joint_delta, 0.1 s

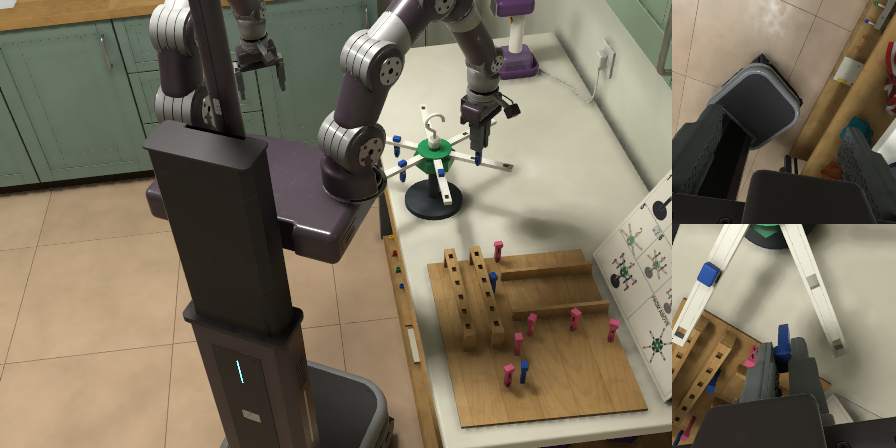R joints 27 22 25 101 -1 32 -99, 390 -356 252, -1 0 -100, 96 -29 -1, 13. L joints 5 14 31 102 0 34 35, 412 219 273, 0 0 -100, 64 -77 0, 94. Torso joints 836. Base. Camera -1031 -707 1363, 65 34 -68, 40 -91 -7

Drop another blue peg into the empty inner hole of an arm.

R456545486445514518412487 L500499500501501500499500 B500500500
